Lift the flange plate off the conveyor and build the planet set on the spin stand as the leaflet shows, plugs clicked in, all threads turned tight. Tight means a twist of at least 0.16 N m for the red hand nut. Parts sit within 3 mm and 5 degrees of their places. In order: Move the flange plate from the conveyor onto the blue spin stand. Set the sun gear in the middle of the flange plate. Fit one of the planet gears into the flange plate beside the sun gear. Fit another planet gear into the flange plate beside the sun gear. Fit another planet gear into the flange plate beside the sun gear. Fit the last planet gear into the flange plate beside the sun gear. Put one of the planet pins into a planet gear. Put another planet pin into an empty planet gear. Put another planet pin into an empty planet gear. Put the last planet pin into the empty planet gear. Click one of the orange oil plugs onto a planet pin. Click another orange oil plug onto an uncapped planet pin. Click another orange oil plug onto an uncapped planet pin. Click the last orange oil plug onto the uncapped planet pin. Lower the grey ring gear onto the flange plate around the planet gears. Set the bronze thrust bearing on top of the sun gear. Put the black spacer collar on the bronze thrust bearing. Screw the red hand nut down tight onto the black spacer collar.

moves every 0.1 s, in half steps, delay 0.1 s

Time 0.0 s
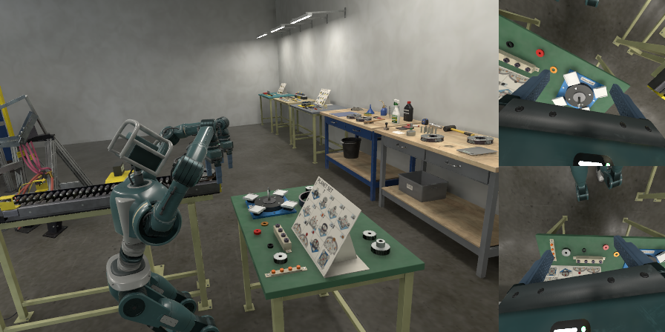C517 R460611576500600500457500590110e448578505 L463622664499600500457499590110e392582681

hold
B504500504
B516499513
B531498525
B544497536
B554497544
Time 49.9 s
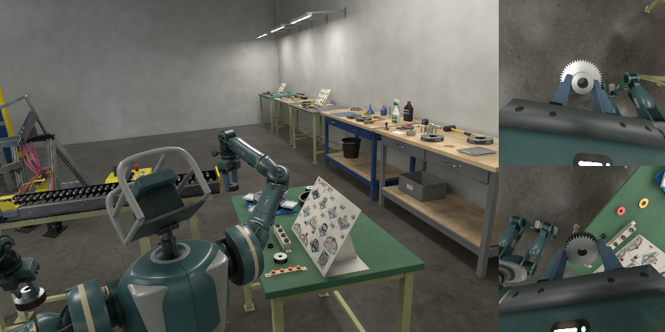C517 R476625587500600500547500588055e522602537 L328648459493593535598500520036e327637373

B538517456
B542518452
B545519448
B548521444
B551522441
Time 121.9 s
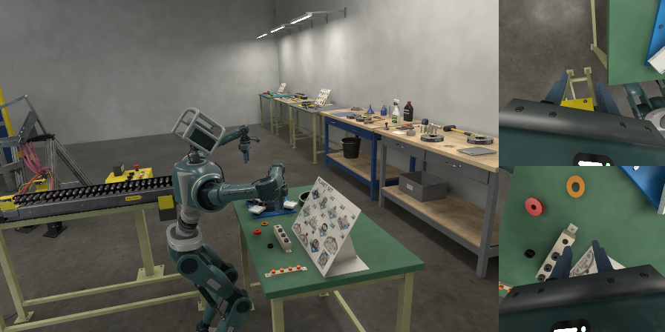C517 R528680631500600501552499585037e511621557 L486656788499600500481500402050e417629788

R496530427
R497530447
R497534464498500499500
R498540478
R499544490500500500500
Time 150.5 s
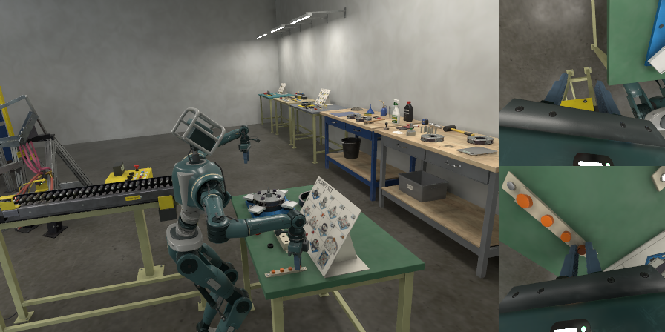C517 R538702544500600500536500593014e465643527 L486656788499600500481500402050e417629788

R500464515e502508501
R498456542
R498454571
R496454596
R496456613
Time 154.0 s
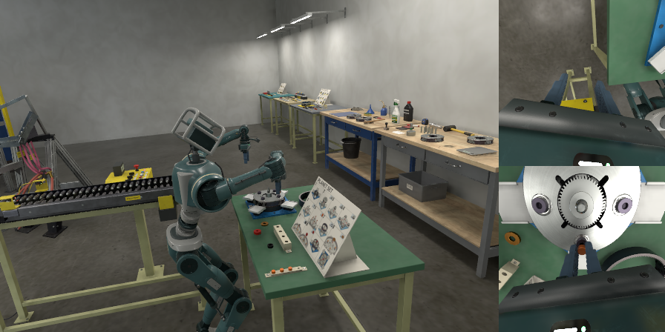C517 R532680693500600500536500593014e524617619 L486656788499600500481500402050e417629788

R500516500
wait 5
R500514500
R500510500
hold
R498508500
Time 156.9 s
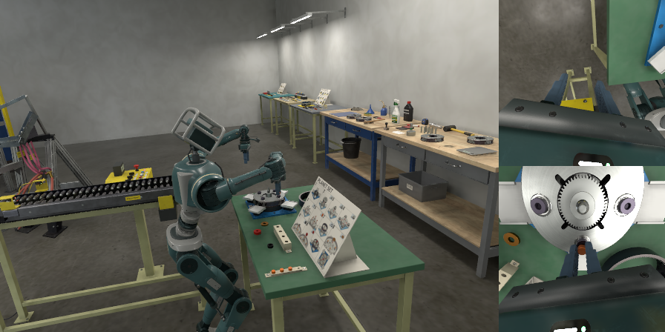C517 R532680693501600500537500593014e524618619 L486656788499600500481500402050e417629788

R501506506
R500500500
R498502500
R498508500
R500512500500500502500
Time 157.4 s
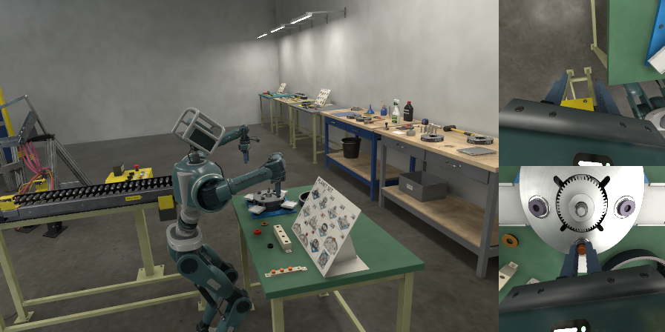C517 R532682693501600500536500593014e524619619 L486656788499600500481500402050e417629788

R500516500
R500518500
hold
R500520500
R500522498
R500524498
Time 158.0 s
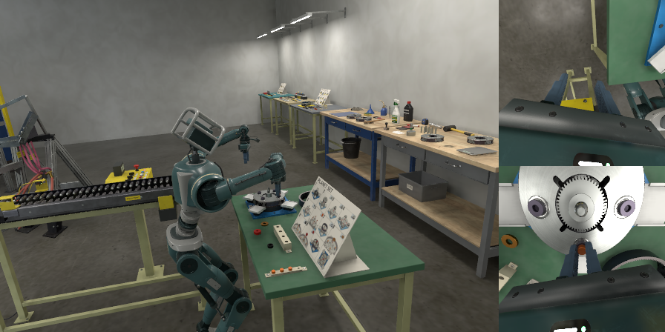C517 R532682693500600500536500593014e525619619 L486656788499600500481500402050e417629788

hold
hold
R502502501500500500500
hold
hold
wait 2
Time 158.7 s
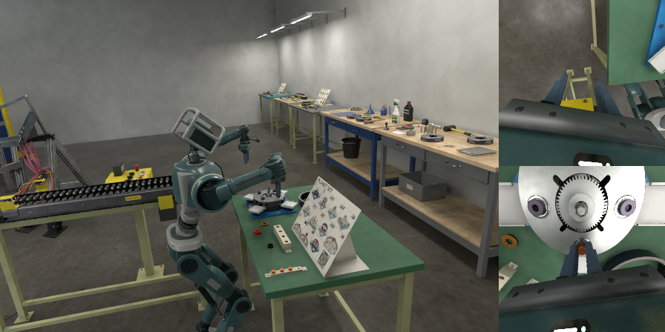C517 R532682693500600500536500593014e525619619 L486656788499600500481500402050e417629788

R502502501500500500512
hold
R500502500
hold
R500494498
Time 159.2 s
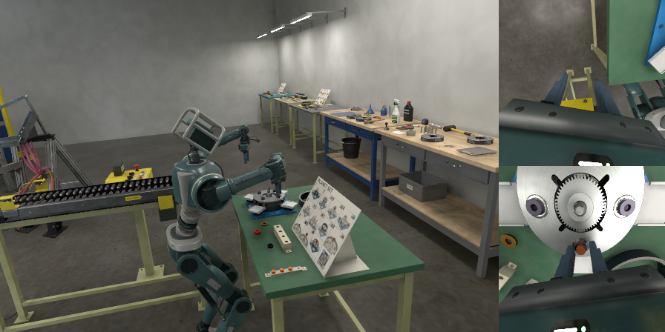C517 R532682693500600500536500593026e525619619 L486656788499600500481500402050e417629788

R500478498
R499462490
R499462465500500500503
R500468434
R502478402
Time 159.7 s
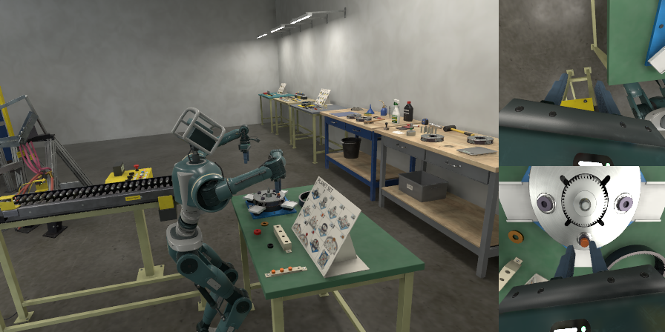C517 R532676690500600500536500593028e525616615 L486656788499600500481500402050e417629788

R500484380
R499492368e488494371
R499498366e477500372
R499502368e469514372
R499504366e458520375
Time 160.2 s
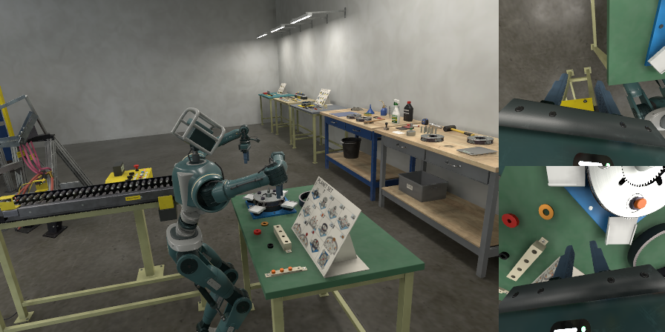C517 R531672655500600501536499593029e521615577 L486656788499600500481500402050e417629788

R499508366498500500500e446524380
R499510366e434530381
R501514366
R501516366
R499518368
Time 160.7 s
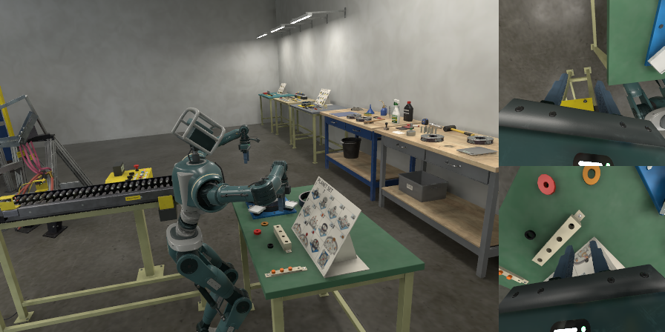C517 R531674623500600501536499593029e507622551 L486656788499600500481500402050e417629788

R499520368
R499524366
R499528366
R499532368
R500534370
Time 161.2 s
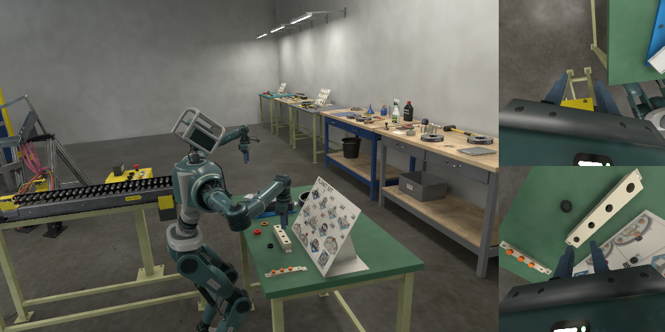C517 R530681584500600501536499593029e476639529 L486656788499600500481500402050e417629788

R500534372e421540481
R500534378
R499532401
R499528422
R502524442
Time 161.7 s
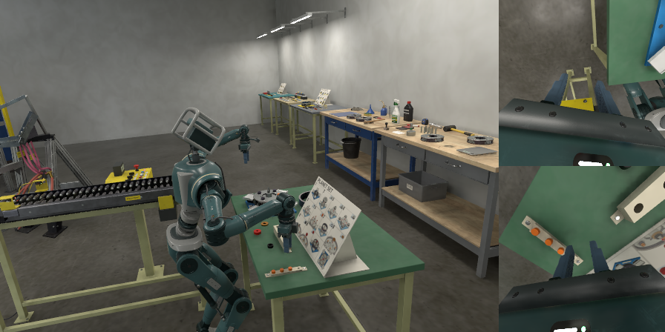C517 R529689555500600501536499593029e461645526 L486656788499600500481500402050e417629788

R500524451
R500528461e485510500
R500534467
R501540481
R500538494
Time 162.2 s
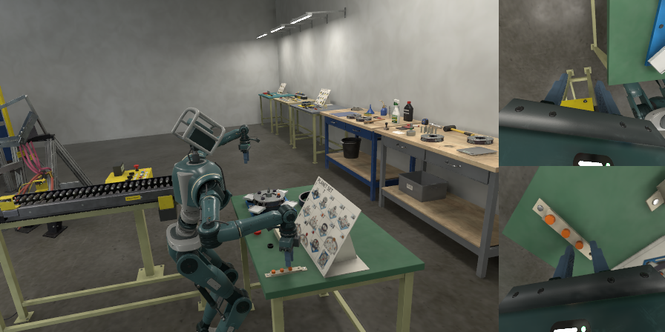C517 R529697543500600501536500593029e456647526 L486656788499600500481500402050e417629788

R500522500
R500508500
hold
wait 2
R500500502500500500471
hold
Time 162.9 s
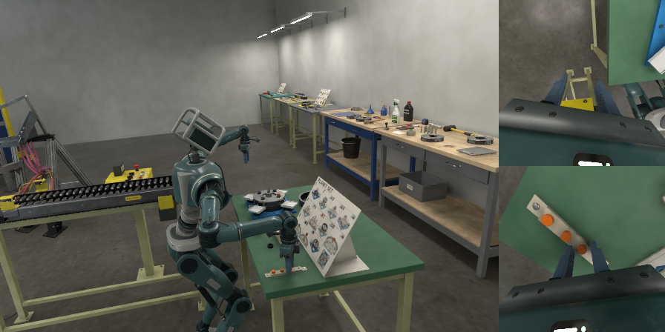C517 R529702542500600500536500593029e456647526 L486656788499600500481500402050e417629788

hold
hold
hold
hold
R500498500
R499482504
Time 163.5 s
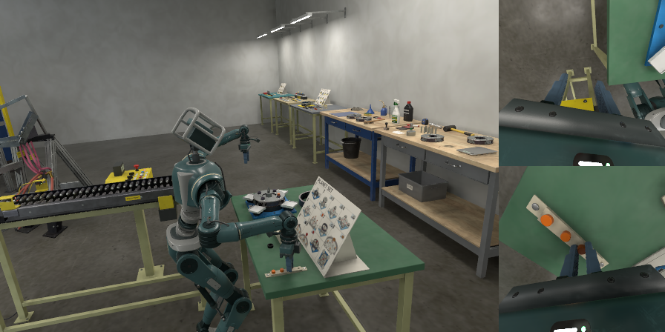C517 R529702542500600500536500593014e456647526 L486656788499600500481500402050e417629788

R500464515
R499454544
R500452572e525496502
R498454598500500500500e536494503
R498456614e553484507
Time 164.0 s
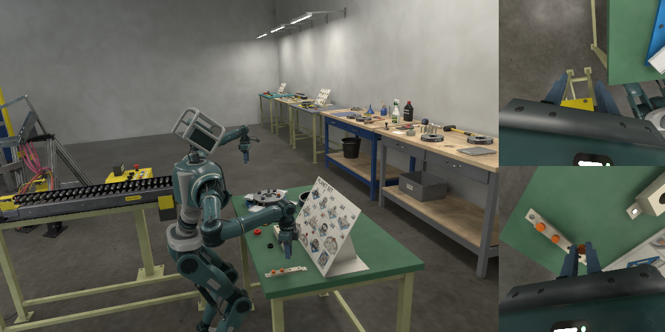C517 R529692554500600500536500593014e459646526 L486656788499600500481500402050e417629788

R498460620
R498462622
R499464624
R499464626
R498468629
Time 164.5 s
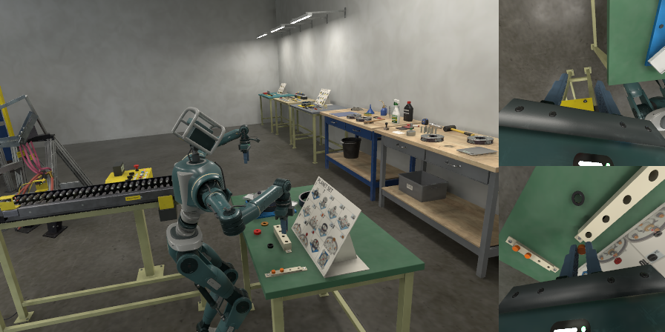C517 R529681586500600500536500593014e477638530 L486656788499600500481500402050e417628788

R498470629
R498472629
R498474629e587442581
R498476629
R500476630
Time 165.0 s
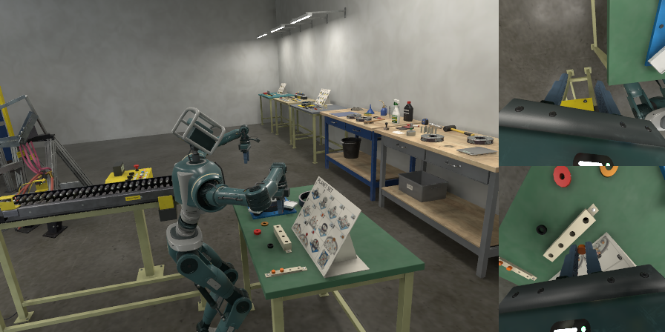C517 R528673620500600499536501593014e503623547 L486656788499600500481500402050e417629788

R499480632 L500500500
R498484630e555462616
R498486630e543468619
R498488630e534476623
R499490632502498501500e525486624
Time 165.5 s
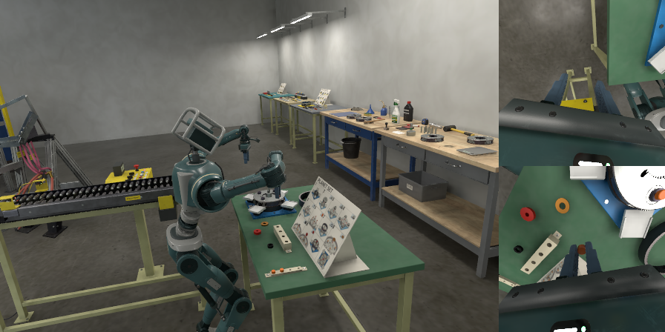C517 R528668655500600499536501593014e520612578 L486656788499600500481500402050e417629788

R500492630e514488627
R500496630
R498500630
R499506626
R501512615
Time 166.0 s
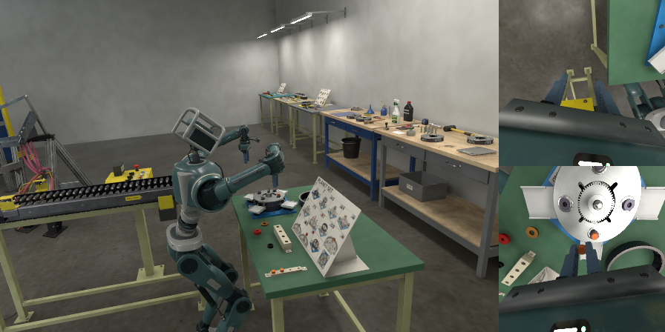C517 R528667690500600499536501593014e523610612 L486656788499600500481500402050e417629788

R500514595
R500518574
R503524561
R503534553
R501540537
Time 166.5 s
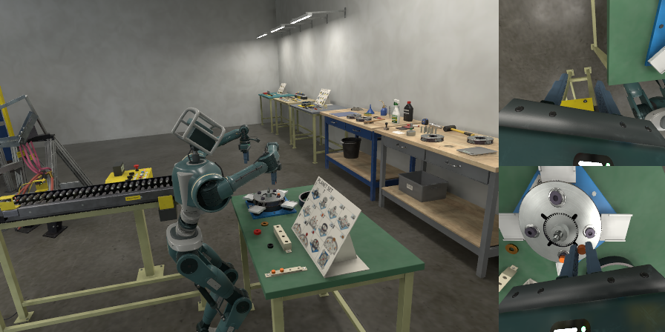C517 R528672712500600500536500593014e517615637 L486656788499600500481500402050e417629788

R501542518
R501528506
hold
hold
hold
R502506500
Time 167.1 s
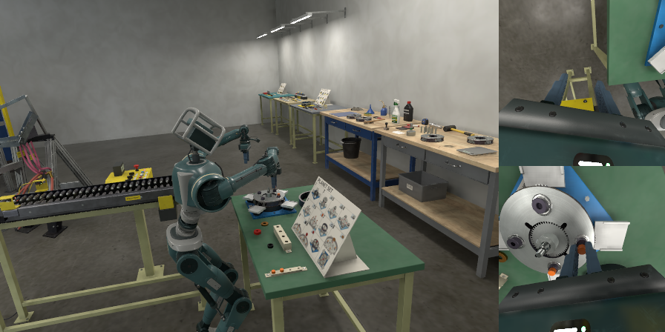C517 R528679716501600500536500593014e516620642 L486656788499600500481500402050e417629788

R502514500
R502518500
R502516500
R502514500500502500500
hold
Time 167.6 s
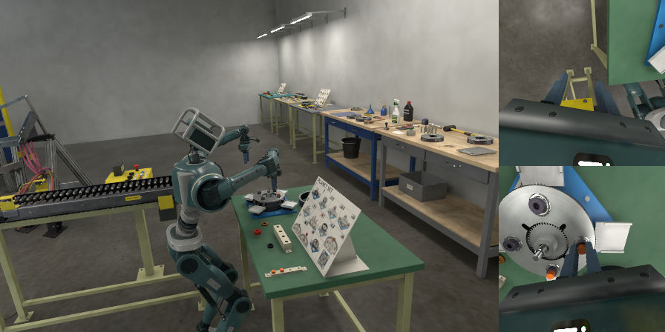C517 R528682716500600500536500593014e516622642 L486656788499600500481500402050e417629788

hold
R502516500
R502524500
R502526500
hold
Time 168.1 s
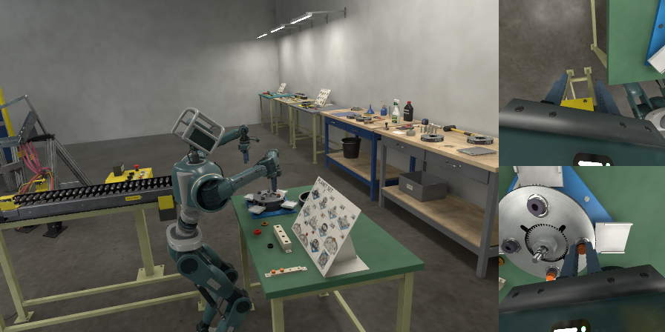C517 R528682716501600501537499593014e516622642 L486656788499600500481500402050e417629788

hold
R504514499
R504504499498498500512
R504502499
R501502498
hold
R500494500
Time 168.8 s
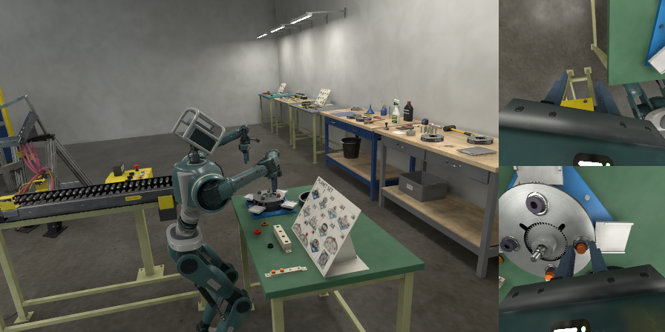C517 R528682716500600500536500593026e516622642 L486656788499600500481500402050e417629788

R502474500
R502452491
R503442462500500500503
R505444433e521456431
R512458400e530460399
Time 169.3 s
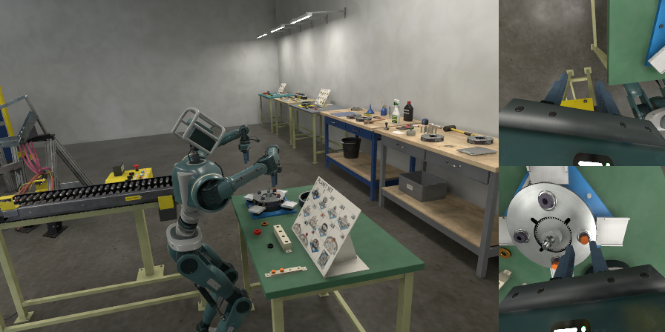C517 R528674712500600500536500593029e517617638 L486656788499600500481500402050e417629788

R515474381e531474379
R514486370e525486372
R514492368e514492368
R513498367e502494371
R513504367
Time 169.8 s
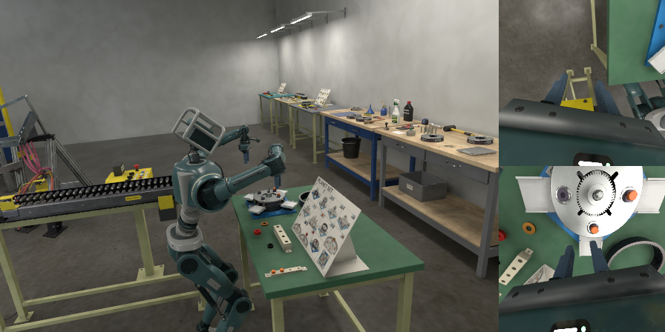C517 R532667681500600501536499593029e524610606 L486656788499600500481500402050e417629788

R511508367498500500500
R509510368
R507512366
R505514367e453526382
R499518368e442530387
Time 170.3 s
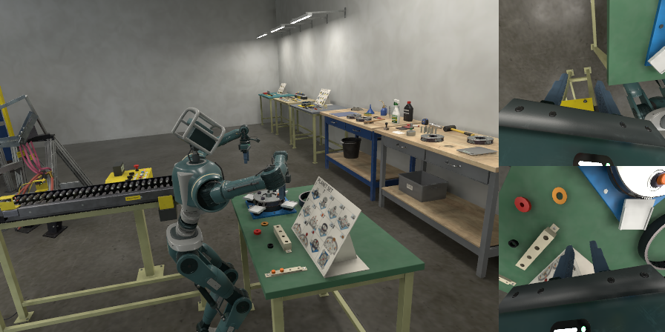C517 R534668645500600501536499593029e518615572 L486656788499600500481500402050e417629788

R497520369e433538391
R493522368e422544396
R491524368
R487526369
R485530370
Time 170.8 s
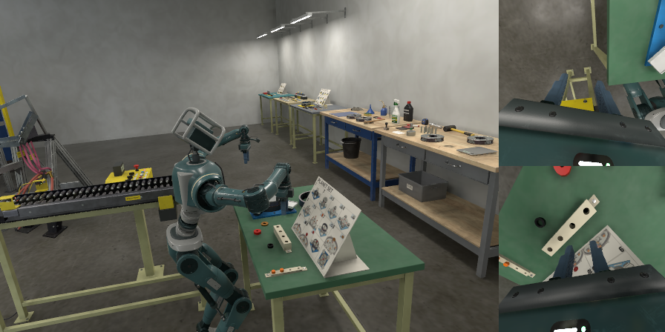C517 R532674610500600501536499593029e499625543 L486656788499600500481500402050e417629788

R483532368498500499500
R479534369
R477536372
R478536374e401552478
R478536382e412546487
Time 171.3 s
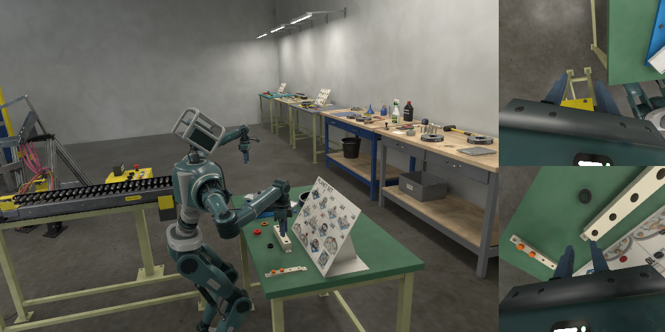C517 R527682576501600501536499593029e470641528 L486656788499600500481500402050e417629788

R481536393e426534494
R484532413e444520498
R489526433498502500500e463516501
R491522449
R492524454
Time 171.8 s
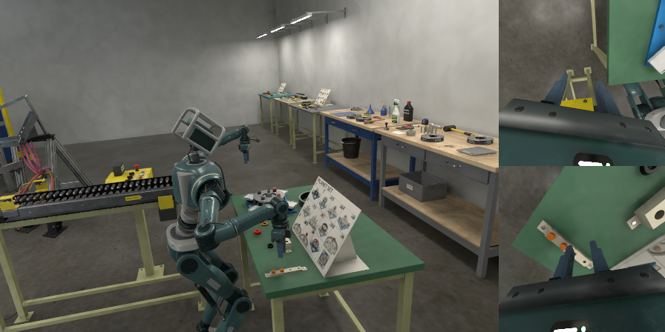C517 R522691549500600501536499593029e451650526 L486656788499600500481500402050e417629788

R494528460
R495532466
R497538480
R498540492
R500524500
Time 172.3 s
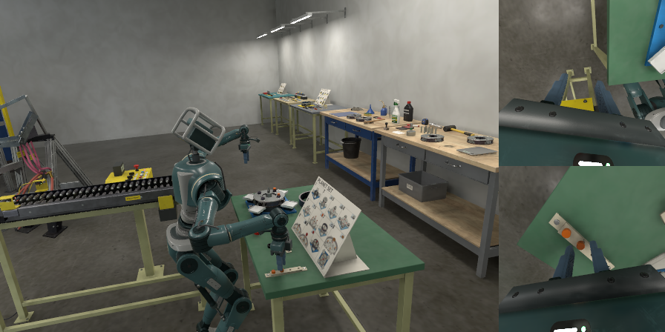C517 R521700541500600500536500593029e447650526 L486656788499600500481500402050e417629788

R500508500
hold
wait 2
R500502500500500500471
Re502508501
hold
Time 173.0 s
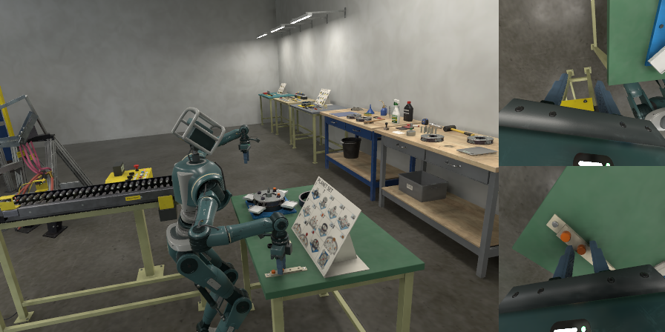C517 R521702541500600500536500593027e447650526 L486656788499600500481500402050e417629788

R500502500
hold
hold
R500500500
R499484504
R497464513
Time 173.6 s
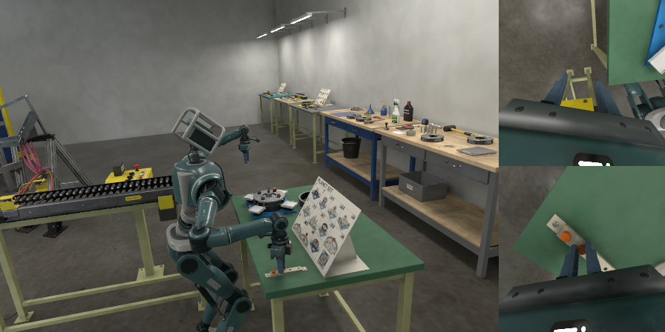C517 R521702541500600500536500593014e447651527 L486656788499600500481500402050e417629788

R496454542
R496452571
R494454597
R491458612
R489462618
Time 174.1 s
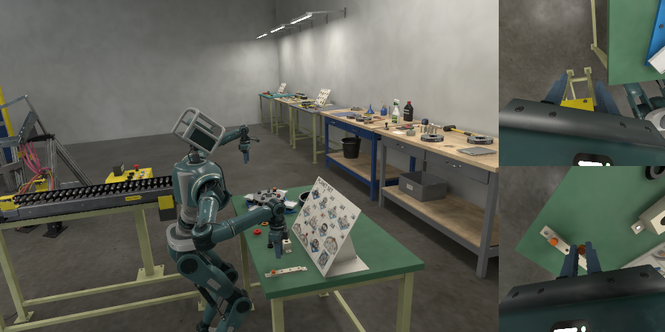C517 R520691555500600500536500593014e451649526 L486656788499600500481500402050e417629788

R490464620
R492466622
R491470624
R491472626
R491474626
